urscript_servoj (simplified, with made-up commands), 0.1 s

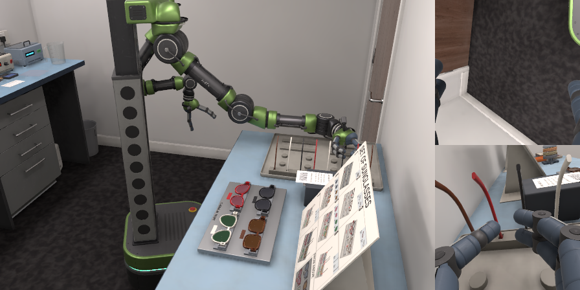R joints 17 42 46 89 51 10, 669 -640 985, -32 -94 -8, -94 32 -9, 14, tips 0 -16 146, 12 15 146, -12 15 147. L joints -3 -47 143 0 -104 -12, 235 192 789, 51 -16 -84, -82 20 -53, 126, tips 0 75 145, 12 -74 147, -12 -74 147. Torso joints 560. Base. Camera 40 -1830 1652, 12 89 -44, 99 -14 -2
right: servoj([0.3026, 0.7363, 0.7945, 1.5456, 0.8973, 0.1680])
right: rq_move(226)
right: set_thumb([0.000, -0.016, 0.146])
right: set_index([0.012, 0.015, 0.146])
right: set_middle([-0.012, 0.015, 0.147])
left: servoj([-0.0571, -0.8139, 2.4922, 0.0062, -1.8144, -0.2022])
left: rq_move(0)
left: set_thumb([0.000, 0.075, 0.145])
left: set_index([0.012, -0.074, 0.147])
left: set_middle([-0.012, -0.074, 0.147])
set_torso([0.560])
set_base([0.000, 0.000, 0.0000])

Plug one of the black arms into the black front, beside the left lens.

right: servoj([0.3234, 0.7529, 0.7477, 1.5894, 0.9490, 0.1078])
right: rq_move(227)
right: set_index([0.012, 0.015, 0.147])
set_base([0.000, 0.000, 0.0005])
